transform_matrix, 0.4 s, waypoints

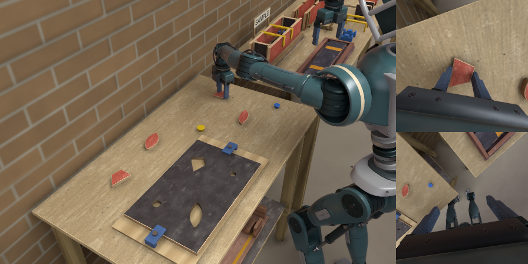R 408 -83 1143, 0 0 -100, 0 -100 0, 110. L 631 256 878, 1 0 -100, -100 -1 -1, 45. Base. Camera -597 1002 1790, 70 -35 -62, -47 -88 -3
right matrix: 1.000 0.000 0.000 0.408 0.000 -1.000 0.001 -0.083 0.000 -0.001 -1.000 1.143; gripper: 0.110
left matrix: 0.011 -1.000 0.008 0.631 -1.000 -0.011 0.001 0.256 -0.001 -0.008 -1.000 0.878; gripper: 0.045
base: 0.000 0.000 0.000

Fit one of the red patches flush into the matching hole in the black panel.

left matrix: 0.011 -1.000 0.008 0.631 -1.000 -0.011 0.001 0.256 -0.001 -0.008 -1.000 0.888; gripper: 0.034
